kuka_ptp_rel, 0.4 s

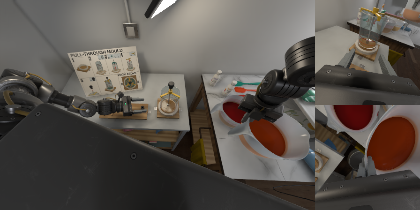R joints 116 29 -122 125 -70 11 17, 427 -253 258, -5 -15 -99, -27 -95 15, 4. L joints 45 67 -110 116 28 6 -134, 411 232 115, 56 -77 -31, -81 -58 0, 70. Torso joints 885. Base. Head 21 59. Camera 114 24 705, 48 19 -86, 36 -93 0

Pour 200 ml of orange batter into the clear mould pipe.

R: PTP_REL {A1 -2.64, A2 -3.23, A3 0.89, A4 -11.08, A5 -0.80, A6 4.93, A7 11.94}
R: GRIP(0.0)
L: PTP_REL {A1 -0.02, A2 0.05, A3 0.00, A4 -0.03, A5 0.03, A6 0.10, A7 0.02}
